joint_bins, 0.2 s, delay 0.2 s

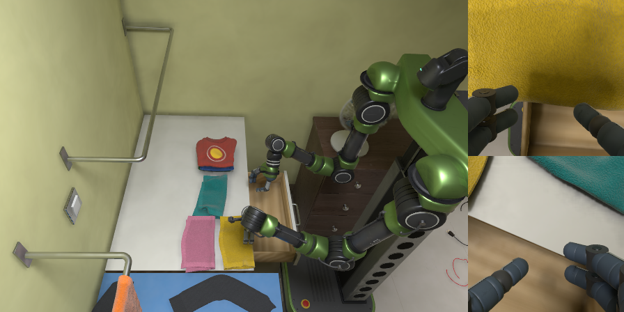R joints 7 -7 123 37 -113 61, 457 -199 869, 44 0 -90, 45 -86 23, 32, tips 0 -25 145, 12 24 146, -12 24 146. L joints -13 12 102 39 -100 115, 509 48 861, 1 0 -100, 0 -100 0, 50, tips 0 34 145, 12 -33 147, -12 -33 146. Torso joints 597. Base. Camera 635 731 2075, -5 -68 -73, -100 2 5

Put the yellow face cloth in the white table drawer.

129 125 132 128 128 128 65 128 128 128 128 128 128 128 128 128 127 125 133 128 127 129 101 128 128 128 128 128 128 128 128 128 128 141 127 128
